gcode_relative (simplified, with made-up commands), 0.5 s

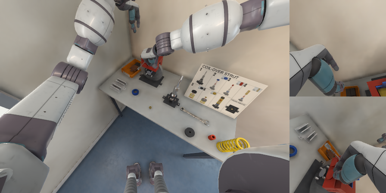R 728 -87 255, 33 -27 -91, 64 77 0, 0, tips 22 49 153, 28 63 155, 9 55 79. L 913 2 416, 6 -16 -99, -91 39 -12, 23, tips 21 -28 153, 23 -88 155, 9 -54 93. Base. Camera 157 -4 717, 54 -4 -84, -7 -100 0

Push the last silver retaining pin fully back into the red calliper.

T1 G91 G1 X-67.4 Y47.9 Z-1.7 A0.0 B0.0 C0.0 S0.5
T1 M100 (index) -1.1 1.7 1.1
